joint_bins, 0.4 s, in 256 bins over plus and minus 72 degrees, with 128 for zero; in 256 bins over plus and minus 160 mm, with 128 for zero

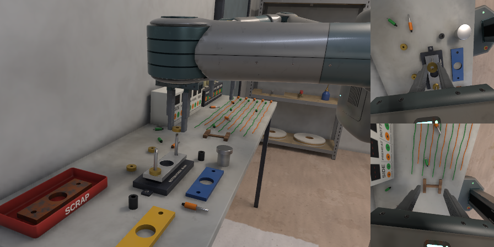R joints 117 67 -116 123 -82 84 -28, 482 -374 967, 0 0 -100, -99 16 0, 72. L joints 88 15 -86 98 88 -94 -16, 571 -10 932, -1 1 -100, -99 16 1, 31. Torso joints 670. Base. Camera 381 786 1194, 20 -94 -29, -97 -22 6

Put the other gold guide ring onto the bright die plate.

128 128 128 128 128 128 128 143 125 128 127 128 125 130 128 0 128 128 128 128
